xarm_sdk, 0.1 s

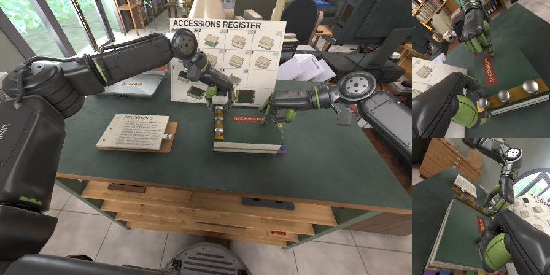R 497 -130 69, 7 35 -94, 19 92 35, 0, tips 21 44 80, 17 48 125, 6 44 75, -10 40 66, -20 34 61. L 538 19 81, 0 1 -100, -27 96 1, 27, tips 15 -26 125, 24 -68 125, 6 -68 125, -10 -41 62, -21 -40 56. Base. Head 7 49. Camera 98 9 429, 65 8 -75, 12 -99 0
right.set_servo_cartesian([497.0, -129.9, 68.9, 159.3, 0.1, 168.4])
right.set_gripper_position(0)
right.move_thumb(21.1, 44.1, 80.2)
right.move_index(17.2, 48.0, 124.6)
right.move_middle(5.9, 43.6, 74.6)
right.move_ring(-10.3, 39.9, 65.9)
right.move_little(-20.5, 34.3, 60.8)
left.set_servo_cartesian([537.8, 19.2, 81.4, 179.6, -0.1, -164.3])
left.set_gripper_position(242)
left.move_thumb(15.1, -25.5, 124.5)
left.move_index(23.7, -67.8, 125.4)
left.move_middle(5.9, -67.8, 125.5)
left.move_ring(-9.9, -40.9, 61.7)
left.move_little(-21.4, -40.0, 56.2)
base.move(0.0, 0.0, 0.0)
head.move(6.9, 48.8)

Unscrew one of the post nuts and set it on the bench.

right.set_servo_cartesian([496.3, -130.2, 56.8, 160.2, -0.2, 168.6])
right.move_thumb(21.0, 43.9, 79.9)
right.move_index(17.0, 47.8, 124.8)
right.move_middle(5.8, 43.1, 74.0)
right.move_ring(-10.1, 40.1, 66.3)
right.move_little(-20.2, 34.2, 60.8)
left.set_servo_cartesian([539.8, 19.0, 80.4, 179.6, -0.1, -188.8])
left.set_gripper_position(245)
left.move_thumb(14.9, -25.5, 124.6)
left.move_index(23.7, -67.8, 125.5)
left.move_middle(5.9, -67.6, 125.4)
left.move_ring(-9.9, -39.9, 64.7)
left.move_little(-21.4, -39.0, 58.2)
base.move(0.0, 0.2, 0.0)
